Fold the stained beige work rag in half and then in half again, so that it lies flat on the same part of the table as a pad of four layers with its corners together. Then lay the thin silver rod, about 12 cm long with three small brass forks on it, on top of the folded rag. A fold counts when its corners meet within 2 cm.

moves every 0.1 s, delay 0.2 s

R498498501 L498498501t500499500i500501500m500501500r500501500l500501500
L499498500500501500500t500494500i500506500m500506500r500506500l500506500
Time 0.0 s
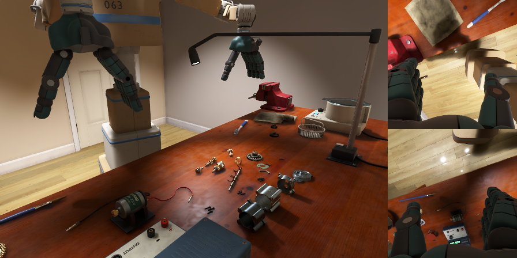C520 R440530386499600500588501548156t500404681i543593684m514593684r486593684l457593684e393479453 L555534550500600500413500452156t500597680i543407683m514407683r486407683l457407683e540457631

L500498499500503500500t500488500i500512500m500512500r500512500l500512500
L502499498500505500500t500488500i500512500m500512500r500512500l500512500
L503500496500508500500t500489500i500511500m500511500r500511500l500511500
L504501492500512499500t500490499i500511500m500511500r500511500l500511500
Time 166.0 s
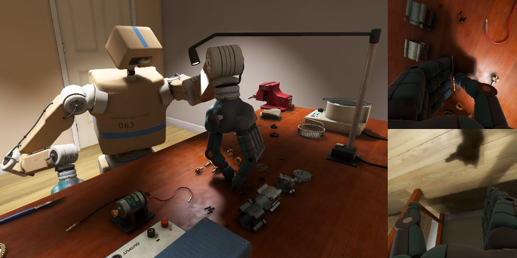C520 R396652424521590461588501548156t500404681i543593684m514593684r486593684l457593684e313618486 L525572388514598483410520540006t500518680i543486684m514486684r486486684l457486684e502538476

Lt500495500i500504500m500504500r500504500l500504500
Lt500499500i500500499m500500499r500500499l500500499
Lt500497498i500501499m500501499r500501499l500501499
Lt500496498
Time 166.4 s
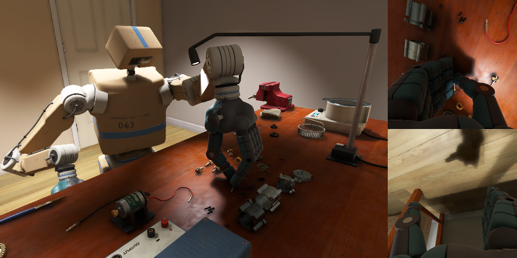C520 R396652424521590461588501548156t500404681i543593684m514593684r486593684l457593684e313618486 L525572388514597482410520540000t500514681i543491684m514491684r486491684l457491684e501538476

L499500505
Lt500496498i500502499m500503499r500502499l500502499
hold
L500500504t500497499r500503499
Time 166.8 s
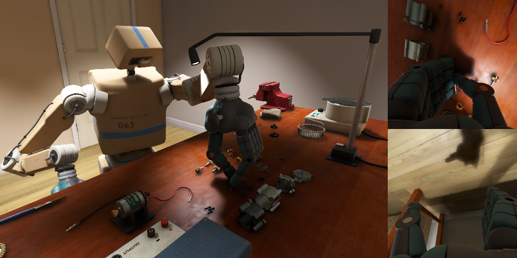C520 R396652424521590461588501548156t500404681i543593684m514593684r486593684l457593684e313618486 L525572388514597483410520540000t500512680i543490683m514490683r486490683l457490683e502538476

Lr500502500
hold
L499500505
hold
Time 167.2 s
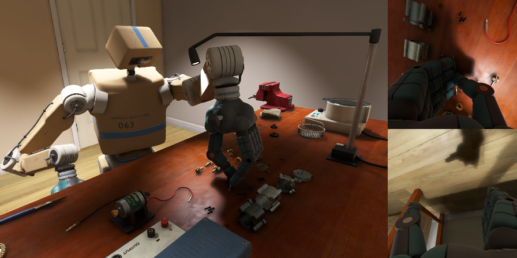C520 R396652424521590461588501548156t500404681i543593684m514593684r486593684l457593684e313618486 L525572388514597482410520540000t500511679i543491683m514491683r486491683l457491683e502538476

hold
L499499504
L500497504499500500500
L500492505497500501500
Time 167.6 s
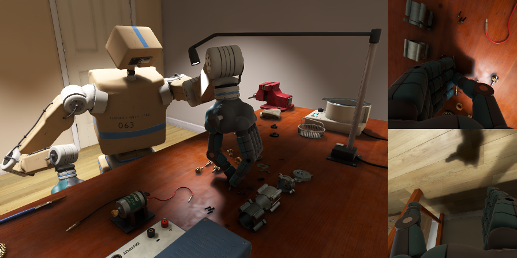C520 R396652424521590461588501548156t500404681i543593684m514593684r486593684l457593684e313618486 L525572388514597482410520540000t500511679i543491683m514491683r486491683l457491683e502539476

L500489505496500502500
L500487506496500503500
L501486506496501503500
L501489506496501502500
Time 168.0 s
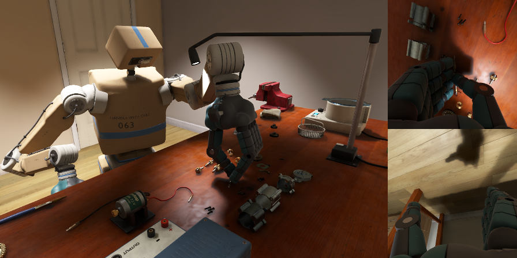C520 R396652424521590461588501548156t500404681i543593684m514593684r486593684l457593684e313618486 L524570388512597479410520539000t500511679i543491683m514491683r486491683l457491683e504542476

L500492505
L499496503499500501500
hold
hold
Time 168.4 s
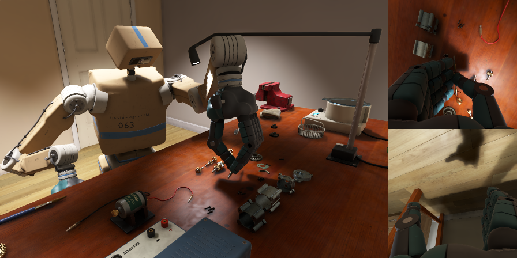C520 R396652424521590461588501548156t500404681i543593684m514593684r486593684l457593684e313618486 L525565390509596474410519539000t500511679i543491683m514491683r486491683l457491683e507545477

L501499503
hold
L500498502500501500500
L499497500499502500500
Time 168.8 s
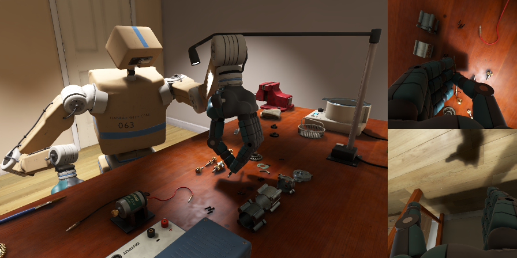C520 R396652424521590461588501548156t500404681i543593684m514593684r486593684l457593684e313618486 L525565390509596473410519539000t500511679i543491683m514491683r486491683l457491683e507545477

L498495497497504499500
L497494494496507499500r500502499
L495493491495510499500
L494491489493512499500
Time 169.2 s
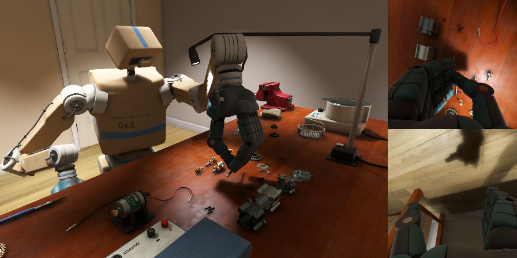C520 R396652424521590461588501548156t500404681i543593684m514593684r486593684l457593684e313618486 L524564387508595470413521544000t500511679i543491683m514491683r486491683l457491683e507545477

L494490487492514499500
L494489486492515499500
L494489486491515499500
L493489486491514499500
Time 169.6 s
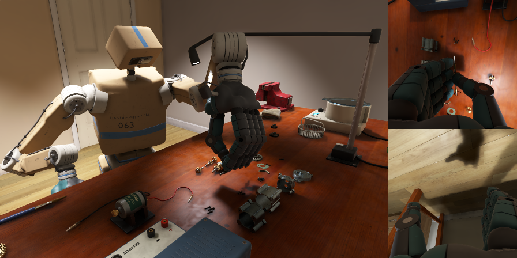C520 R396652424521590461588501548156t500404681i543593684m514593684r486593684l457593684e313618486 L521561381503592460422527557000t500512679i543491683m514491683r486491683l457491683e508544477

L494490487491514499500
L493490488490515500500
L494491489490514501500
L496492489490513502500
